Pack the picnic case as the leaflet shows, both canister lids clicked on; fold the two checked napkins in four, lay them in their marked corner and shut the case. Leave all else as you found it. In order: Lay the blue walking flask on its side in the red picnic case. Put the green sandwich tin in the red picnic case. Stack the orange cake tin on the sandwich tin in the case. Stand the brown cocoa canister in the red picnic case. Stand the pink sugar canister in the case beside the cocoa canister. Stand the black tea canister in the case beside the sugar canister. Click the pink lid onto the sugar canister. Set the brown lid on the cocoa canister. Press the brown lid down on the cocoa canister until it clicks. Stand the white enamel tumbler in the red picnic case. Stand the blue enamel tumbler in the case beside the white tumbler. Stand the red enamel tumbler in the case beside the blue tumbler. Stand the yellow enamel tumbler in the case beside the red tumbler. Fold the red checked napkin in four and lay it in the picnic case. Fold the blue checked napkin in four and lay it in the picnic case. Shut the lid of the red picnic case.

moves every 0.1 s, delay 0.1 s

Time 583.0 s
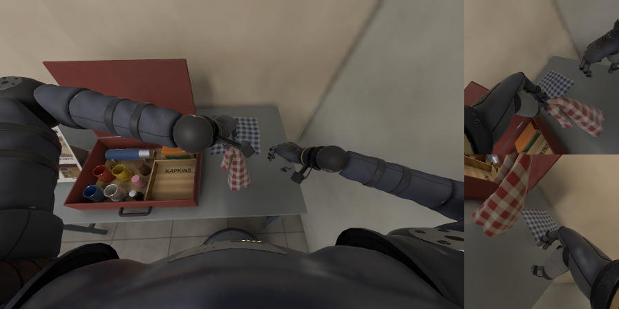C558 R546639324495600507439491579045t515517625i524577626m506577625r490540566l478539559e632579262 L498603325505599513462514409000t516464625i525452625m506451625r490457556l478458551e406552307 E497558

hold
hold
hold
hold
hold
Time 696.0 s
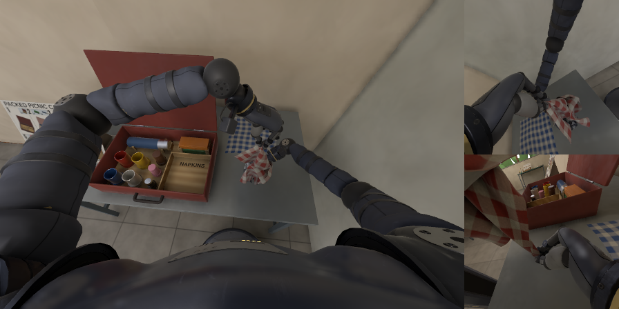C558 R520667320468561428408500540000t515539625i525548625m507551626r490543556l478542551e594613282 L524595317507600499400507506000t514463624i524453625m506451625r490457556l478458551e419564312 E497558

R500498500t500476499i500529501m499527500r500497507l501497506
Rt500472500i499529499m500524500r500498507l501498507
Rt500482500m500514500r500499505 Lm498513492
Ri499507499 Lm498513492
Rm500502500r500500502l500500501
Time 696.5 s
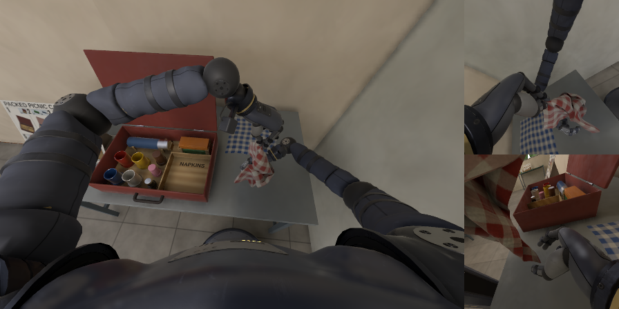C558 R520666320468561428409500540051t515514624i524580625m506579626r490540565l479539559e594613282 L524594317507600499400507506000t513460624i524453625m506456624r490457556l478458551e419564312 E497558

Rr500500501
hold
hold
hold
hold
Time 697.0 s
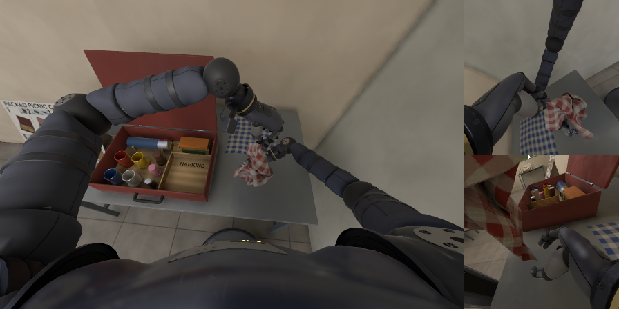C558 R520666320468561428409500540052t515513625i524581625m506580625r490540566l479539559e594613282 L524595317507600499400507506000t514460624i524453625m506456624r490457556l478458551e419564312 E497558

hold
hold
R503500505
R507500511
R509500515
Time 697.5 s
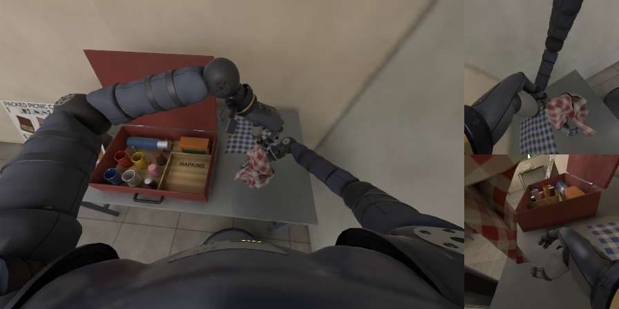C558 R521666321468561428408500540052t515513625i524581625m506580625r490540566l479539559e593612283 L524595317507600499400507506000t514460624i524453625m506456624r490457556l478458551e419564312 E497558

R511499515e498494511
R515498514500503500500e504493506
R519497512500507500500
R523494508500511500500
R526491503500512500500 L500500499
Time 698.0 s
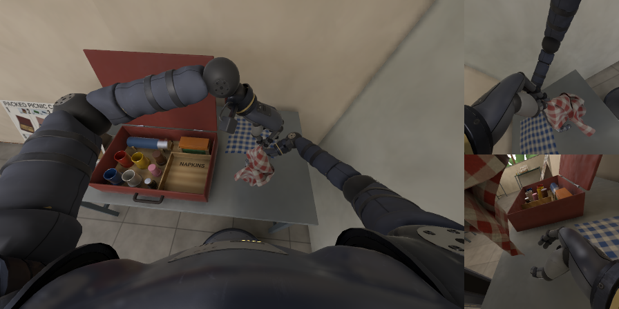C558 R529665329463561430412500547052t515513625i524581625m506580625r490540566l479539559e597609284 L524594317507600499400507506000t514460624i524453625m506456624r490457556l478458551e420563312 E497558

R528489498500513500500
R527488494500513500500
R524486490500513500500
R521486487500513500500
R518486484500512500500
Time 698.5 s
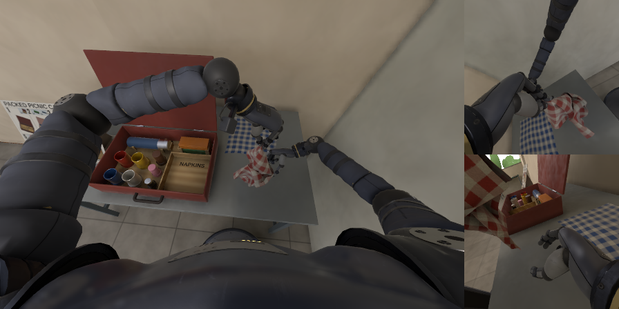C558 R542658327448561441425500567052t515513625i524581625m506580625r490540566l479539559e613605269 L524594317507600499400507506000t514460624i524453625m506456624r490457556l478458551e419564312 E497558

R514486483500511500500
R511487484500510500500
R509488485500509501500
R507490487500508501500e517481481
R505492489499507500500e514483486
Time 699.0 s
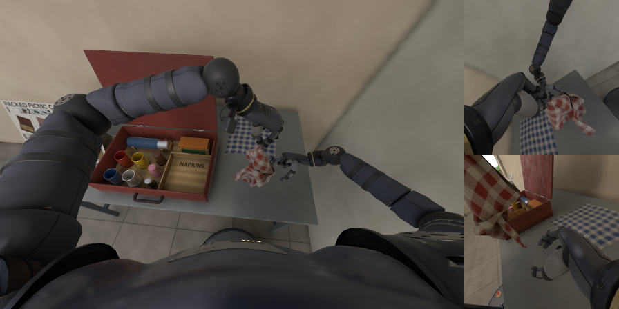C558 R549652319437562453440500580052t515513625i524581625m506580625r490540566l479539559e625595255 L524594317507600499400507506000t514460624i524453625m506456624r490457556l478458551e419564312 E497558

R503495494
R501498498
hold
hold
hold
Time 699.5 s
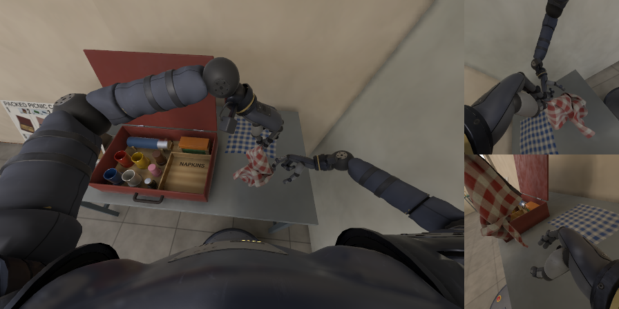C558 R550650317435561455444500583052t515513625i524581625m506580625r490540566l479539559e627593253 L524594317507600499400507506000t514460624i524453625m506456624r490457556l478458551e419563312 E497558

R500500499
hold
hold
hold
hold
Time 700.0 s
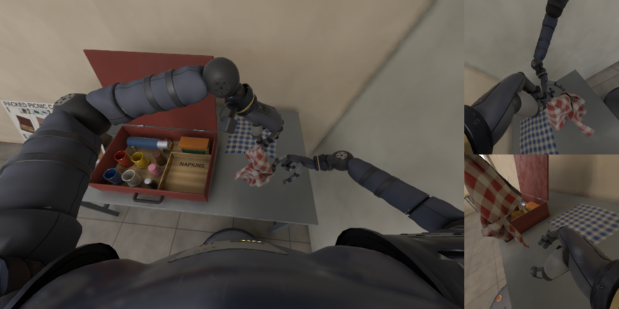C558 R550650317435561455444500583052t515513625i524581625m506580625r490540566l479539559e627593253 L524594317507600499400507506000t514460624i524453625m506456624r490457556l478458551e419563312 E497558

hold
hold
hold
hold
hold
R499496504500498500500
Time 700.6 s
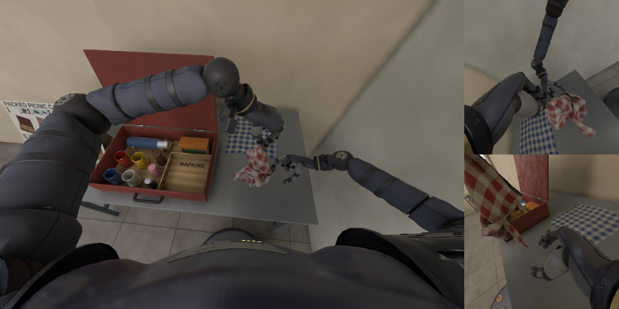C558 R550650317435561455444501583052t515513625i524581625m506580625r490540566l479539559e627593253 L524594317507600499400507506000t514460624i524453625m506456624r490457556l478458551e419563312 E497558

R499493509500495500500
R499491512499493501500
R499490513499493501500
R499488515499492500500
R498487516499491500500
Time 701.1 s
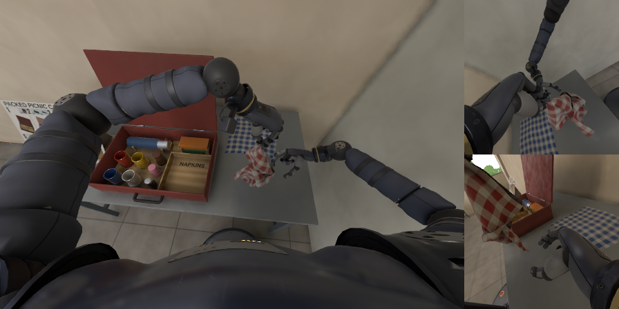C558 R549646322439560448435501576052t515513625i524581625m506580625r490540566l479539559e624595259 L524594317507600499400507506000t514460624i524453625m506456624r490457556l478458551e419563312 E497558

R497486516499490501500
R497485517499490501500
R496484518499489501500
R494483517499489501500
R492481517499488501500
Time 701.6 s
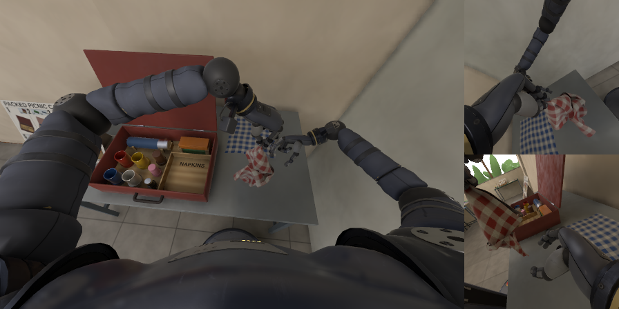C558 R548636332451558435421501561052t515513625i524581625m506580625r490540566l479539559e615598276 L524594317507600499400507506000t514460624i524453625m506456624r490457556l478458551e419563312 E497558

R491480516499488500500
R488479515499488500500
R486479513499487501500
R483479512499487501500
R481479510499488501500
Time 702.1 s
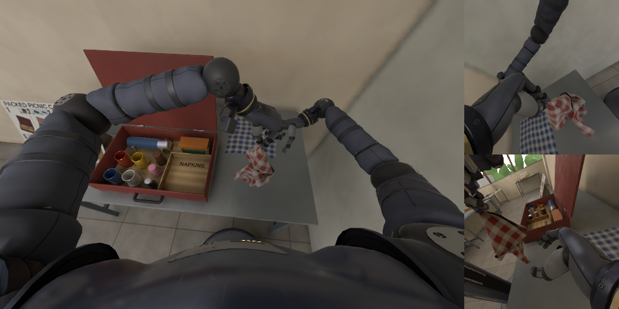C558 R543626339465556425410501543052t515513625i524581625m506580625r490540566l479539559e606596290 L524594317507600499400507506000t514460624i524453625m506456624r490457556l478458551e419563312 E497558

R478479507499488501500
R476480504499488501500
R476483500499491500500e483492516
R478487496
R481494491500499500500
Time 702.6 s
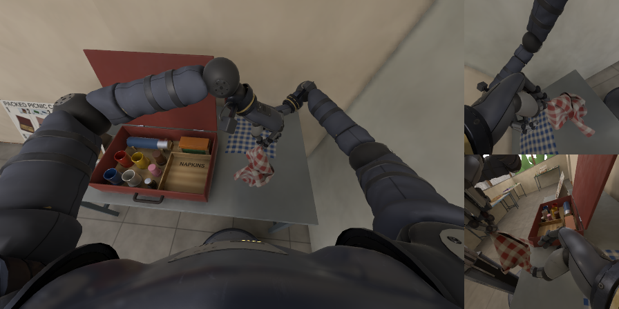C558 R530616340480554418403501524052t515513625i524581625m506580625r490540566l479539559e593592303 L524594317507600499400507506000t514460624i524453625m506456624r490457556l478458551e420563312 E497558

R485500486
R489505484
R492508484
R493509485
R495509486
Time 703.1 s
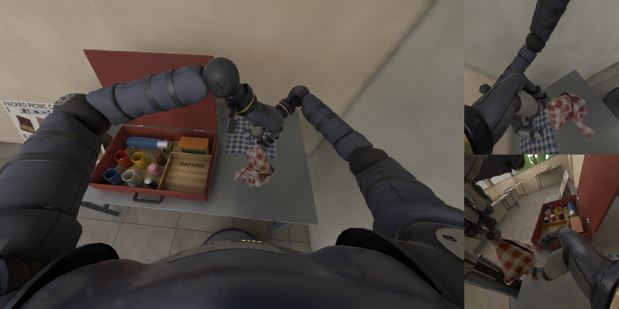C558 R524618332480554418403500524052t515513625i524581625m506580625r490540566l479539559e595596299 L524594317507600499400507506000t514460624i524453625m506456624r490457556l478458551e419563312 E497558

R497508488
R498506490
R499504494
hold
hold
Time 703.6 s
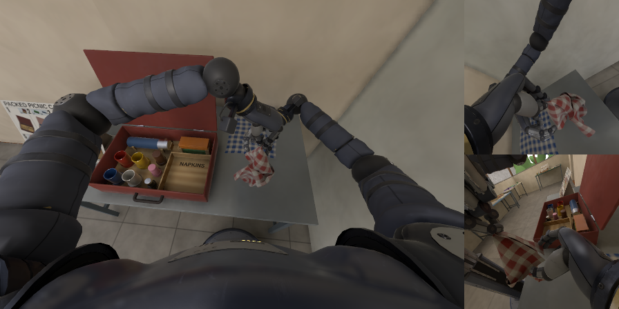C558 R523621328480554418403500524052t515513625i524581625m506580625r490540566l479539559e597598296 L524594317507600499400507506000t514460624i524453625m506456624r490457556l478458551e419563312 E497558

hold
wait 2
R500499498t500505500i500496500m500496500
R500498497i500495500m500495500
Rt500505500i500495500m500495500
R500499499t500504500i500495500m500495500
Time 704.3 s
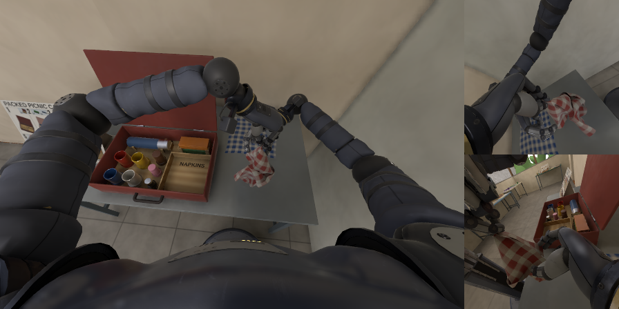C558 R523621328480554418403500524046t515516625i524577625m506577625r490540566l479539559e597598295 L524594317507600499400507506000t514460624i524453625m506456624r490457556l478458551e419563312 E497558

Rt500504500i500495500m500495500
Rt499504500i500495500m500495500
Rt499504500i500495500m500495500
Rt500505500i500495500m500495500
Rt500505500i500495500m500495500
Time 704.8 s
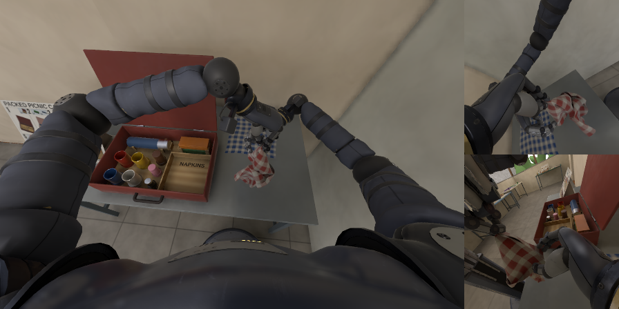C558 R523620327480554418403500524031t515523625i524569625m506569625r490540566l479539559e597598295 L524594317507600499400507506000t514460624i524453625m506456624r490457556l478458551e419563312 E497558

Rt500505500i500495500m500495500
Rt500505500i500495500m500495500
Rt500505500i500495500m500495500
Rt500505500i500495500m500495500
Rt500505500i500495500m500494500
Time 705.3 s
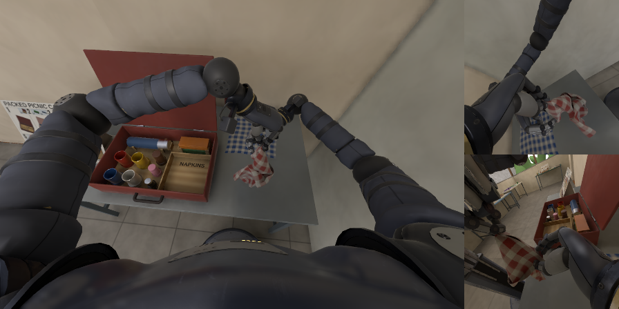C558 R523620328480554418403500524017t515530625i524562626m506561626r490540566l479539559e597598295 L524594317507600499400507506000t514460624i524453625m506456624r490457556l478458551e419563312 E497558

Rt500505500i500494500m500494500
Rt500506500i500494500m500494500
Rt500506500i500494500m500494500
Rt500506500i500494500m500494500
Rt500506500i500494499m500494500
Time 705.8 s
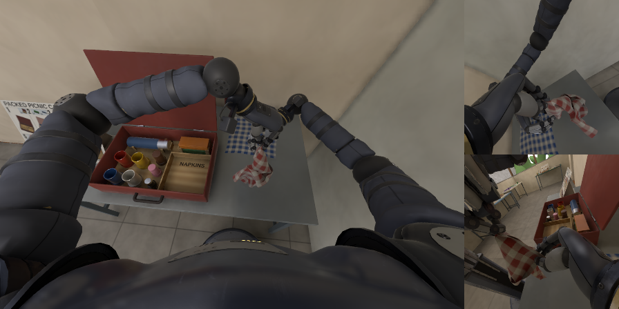C558 R523620328480554418403500524000t515538625i524553626m506552626r490540566l479539559e597598295 L524594317507600499400507506000t514460624i524453625m506456624r490457556l478458551e419563312 E497558

Rt500508499i499494498m500495499
Rt500507499i499497499m500497498
Rt501519493i497492497m498490494r500500499l500500499
Rt503531486i495485494m497484491r500500497l501500497
Rt505539479i493481491m497479487
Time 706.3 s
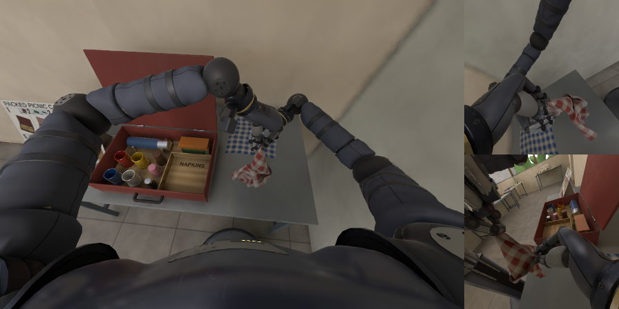C558 R523620328480554418403500524000t515539626i525550626m506551627r490540565l478539559e597598295 L524594317507600499400507506000t514460624i524453625m506456624r490457556l478458551e419563312 E497558

Rr500500497l501501497
Rr500500497l501501497
hold
Rt505537480r500500497l500500498
Rl500500498
